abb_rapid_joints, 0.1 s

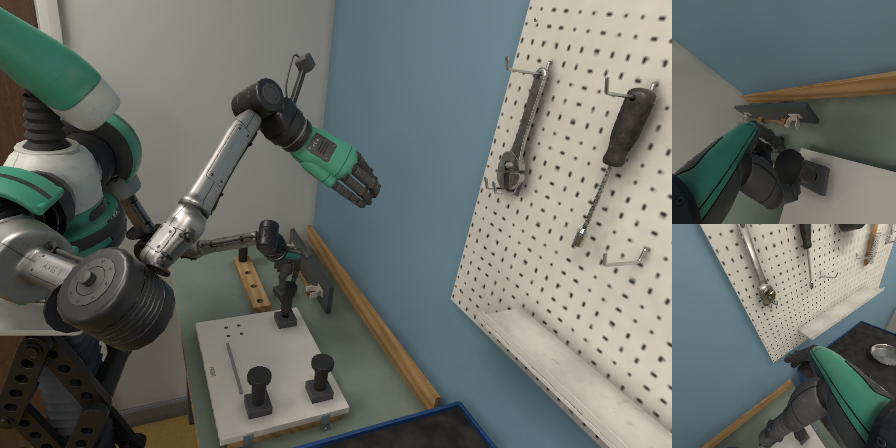R joints 94 46 -57 104 -114 85 -73, 535 -109 575, 34 66 -67, 82 -56 -13, 96, tips 15 -12 123, 21 106 124, 4 106 125, -13 107 122, -28 104 102. L joints 17 7 -22 101 -24 -106 71, 474 201 128, 0 -1 -100, -50 -87 1, 31, tips 15 -15 124, 15 -78 125, 7 -45 63, -10 -43 56, -22 -42 51. Torso joints 449. Base. Camera 384 -870 852, 17 88 -44, 98 -13 11
T_ROB_R: MoveAbsJ [94.5,45.7,-57.0,104.0,-113.5,85.4,-73.1], vmax, fine, tool0;
T_ROB_R: g_MoveTo 96.0;
T_ROB_R: Set_thumb [14.9,-12.0,123.1];
T_ROB_R: Set_index [21.1,105.7,124.2];
T_ROB_R: Set_middle [3.9,106.3,125.3];
T_ROB_R: Set_ring [-12.5,106.7,121.6];
T_ROB_R: Set_little [-28.1,104.4,102.2];
T_ROB_L: MoveAbsJ [17.3,6.6,-21.7,100.8,-24.5,-106.0,71.5], vmax, fine, tool0;
T_ROB_L: g_MoveTo 31.2;
T_ROB_L: Set_thumb [15.2,-15.2,124.2];
T_ROB_L: Set_index [15.4,-77.6,125.2];
T_ROB_L: Set_middle [6.7,-45.1,63.1];
T_ROB_L: Set_ring [-10.0,-42.7,56.0];
T_ROB_L: Set_little [-21.8,-41.8,50.9];
Set_torso [449.1];
Set_base [0.0,0.0,0.0];

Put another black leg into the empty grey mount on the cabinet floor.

T_ROB_L: MoveAbsJ [16.6,6.9,-21.8,100.8,-24.8,-105.1,72.0], vmax, fine, tool0;
T_ROB_L: g_MoveTo 16.1;
T_ROB_L: Set_thumb [16.5,-36.1,120.2];
T_ROB_L: Set_index [17.4,-56.6,121.2];
T_ROB_L: Set_middle [6.7,-44.6,63.5];
T_ROB_L: Set_ring [-10.2,-42.1,56.3];
T_ROB_L: Set_little [-21.2,-41.3,50.8];
Set_base [0.0,0.2,0.0];
